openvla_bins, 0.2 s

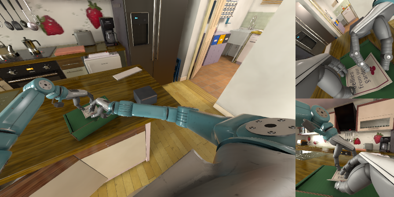R -302 76 538, -74 59 32, -49 -80 34, 21, tips 17 27 125, 21 62 126, 4 62 125. L -359 40 584, 1 71 70, -50 61 -61, 40, tips 15 -19 124, 21 -74 125, 5 -74 125. Base. Head -32 43. Camera 521, 0 -74 -68

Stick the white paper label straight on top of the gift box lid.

129 129 127 108 140 116 50 126 131 127 128 128 128 128 128 128 128 128 128 128 128 128 107 128 128 128 128 128 128 128 128 128 128 128 128 128 128
